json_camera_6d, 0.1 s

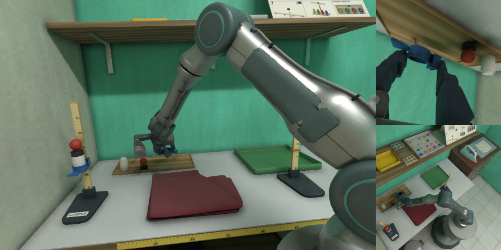R -144 115 912, -20 44 88, -95 13 -28, 65. Base. Camera 1196, -4 -98 -21
{"arm": {"position": [-0.144, 0.115, 0.912], "rotation": [0.234, 0.891, -0.388, -0.951, 0.126, -0.284], "gripper": 0.065}, "base": [0.000, 0.000, 0.000]}

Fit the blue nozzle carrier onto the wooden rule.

{"arm": {"position": [-0.111, 0.079, 0.888], "rotation": [0.219, 0.908, -0.357, -0.969, 0.158, -0.191], "gripper": 0.056}, "base": [0.000, 0.000, 0.000]}
